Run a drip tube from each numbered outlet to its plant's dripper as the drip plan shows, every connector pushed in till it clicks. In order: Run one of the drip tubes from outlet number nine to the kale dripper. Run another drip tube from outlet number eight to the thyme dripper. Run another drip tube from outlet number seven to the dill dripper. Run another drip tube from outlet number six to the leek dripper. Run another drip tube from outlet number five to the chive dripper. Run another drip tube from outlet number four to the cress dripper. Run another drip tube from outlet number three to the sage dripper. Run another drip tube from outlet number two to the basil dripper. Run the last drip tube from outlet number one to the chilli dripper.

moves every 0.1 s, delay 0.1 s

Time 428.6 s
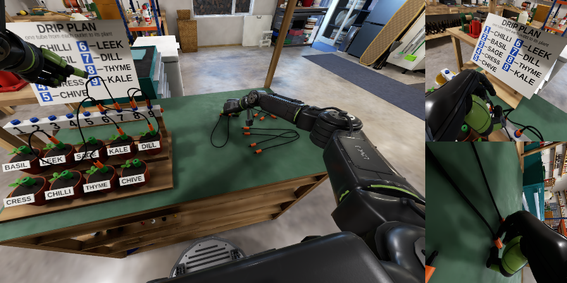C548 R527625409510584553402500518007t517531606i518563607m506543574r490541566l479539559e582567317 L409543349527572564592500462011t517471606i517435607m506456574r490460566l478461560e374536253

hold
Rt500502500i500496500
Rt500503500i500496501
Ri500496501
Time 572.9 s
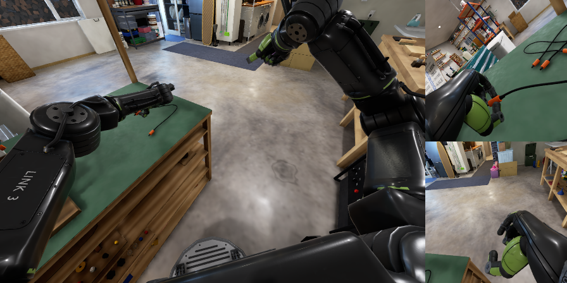C548 R535542375449571548569500572020t517522606i517571608m506543574r490541566l478539559e599551308 L413599384453588509582548469000t518464606i518443607m507455563r490458556l478458551e432549301

R497500498 L503470506507500518500e515510502
R487505499500498500500 L502470506506500517500e515511502
R476511501500497500500 L502469505507500517500e514510502
R471514502500496500500 L503467505507501518500e511508501
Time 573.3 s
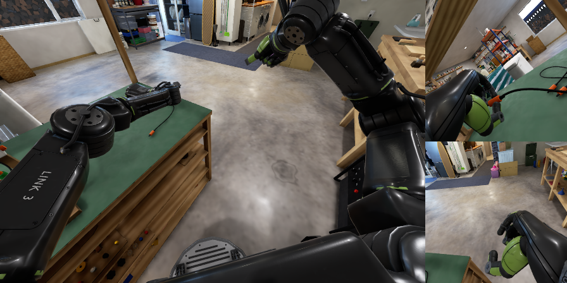C548 R532544375448571548568500573020t517522606i517571608m506543574r490541566l478539559e598552309 L414587387434573516568568474000t518464606i518443607m507455563r490457556l478458551e436552302

R471514501500496500500 L503463505508503518500e505504501
R471514501501496500500 L505457503508505516500e495496499
R471514501501496500500 L506451502508508513500e485487498
R471514500500496500500 L507448500508511510500
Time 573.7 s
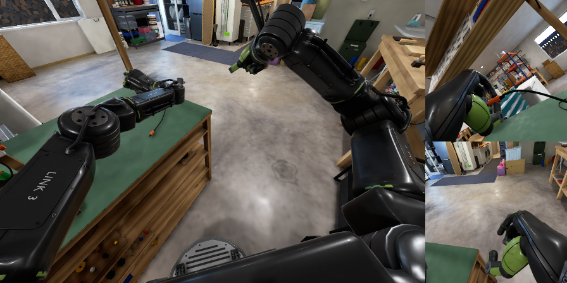C548 R520551377446571545564500577020t517522606i517571608m506543574r490541566l478539559e592554313 L416570390418551527548586480000t518464606i518443607m507455563r490457556l478458551e437552301

R471514500500496500500 L508447498507512507500
R471513501501497500500 L509446498506513505500
R472514501500497500500 L510446498505514504500
R472515501500496501500 L510447498505515504500e482469488
